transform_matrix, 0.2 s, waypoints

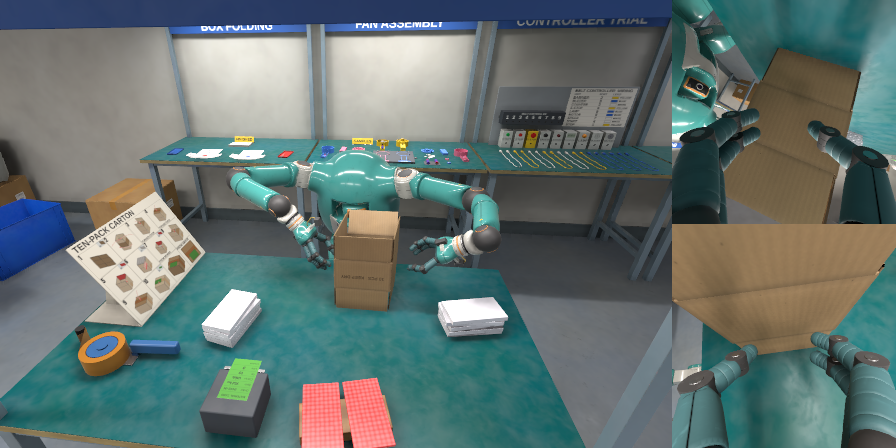R 576 20 130, 6 71 -70, 99 -11 -2, 58, tips 0 -38 145, 12 37 147, -12 37 146. L 554 290 153, -25 -79 -55, 94 -8 -32, 53, tips 0 35 145, 12 -35 146, -12 -34 146. Base. Camera 1513 285 765, -86 -22 -46, -24 97 -1
right matrix: 0.089 0.994 0.064 0.576 0.694 -0.109 0.711 0.020 0.714 -0.019 -0.700 0.130; gripper: 0.058; thumb: 0.000 -0.038 0.145; index: 0.012 0.037 0.147; middle: -0.012 0.037 0.146
left matrix: -0.211 0.944 -0.252 0.554 0.602 -0.078 -0.795 0.290 -0.770 -0.320 -0.552 0.153; gripper: 0.053; thumb: 0.000 0.035 0.145; index: 0.012 -0.035 0.146; middle: -0.012 -0.034 0.146
base: 0.000 0.000 0.000

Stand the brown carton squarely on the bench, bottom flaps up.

right matrix: 0.088 0.994 0.071 0.577 0.693 -0.112 0.712 0.019 0.715 -0.013 -0.699 0.131; gripper: 0.059; thumb: 0.000 -0.039 0.145
left matrix: -0.236 0.931 -0.279 0.564 0.566 -0.102 -0.818 0.269 -0.790 -0.351 -0.503 0.132; gripper: 0.060; thumb: 0.000 0.040 0.145; index: 0.012 -0.037 0.146; middle: -0.012 -0.038 0.147
